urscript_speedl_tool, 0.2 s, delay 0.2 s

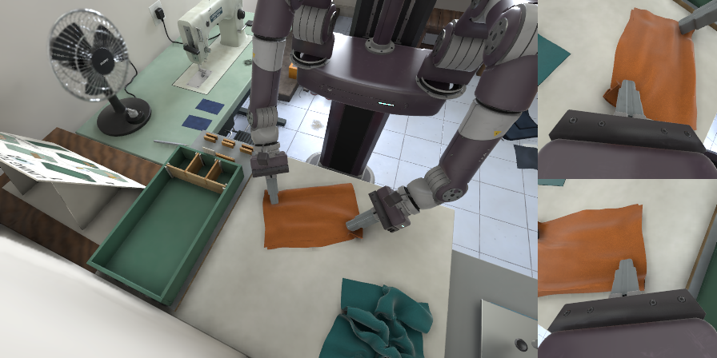R -11 637 349, 11 76 -64, -99 1 -15, 0. L 189 637 266, -75 65 -14, -18 1 98, 0. Base. Camera 657, -3 84 54, 100 4 0

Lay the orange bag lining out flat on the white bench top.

speedl(in_tool([0.137, -0.003, 0.124, 0.00, 0.00, 0.00]), a=5) # right
rq_move(255) # right
speedl(in_tool([-0.021, 0.166, -0.023, 0.22, -0.07, -0.20]), a=5) # left
rq_move(255) # left
set_base([0.000, 0.000, 0.00])
